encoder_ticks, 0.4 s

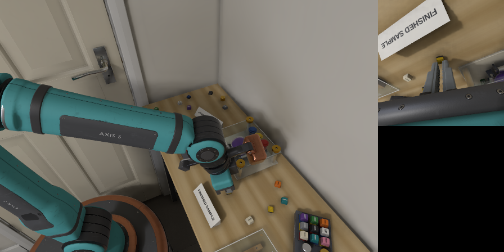R joints 30 -15 129 0 50 -2, 469 -236 33, 24 -13 -96, 47 88 0, 7. Camera 213 -483 632, 36 61 -70, 82 -57 -7
2391,1874,3513,2053,2621,2022,7

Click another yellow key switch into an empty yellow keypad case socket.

2391,1878,3522,2055,2607,2016,9
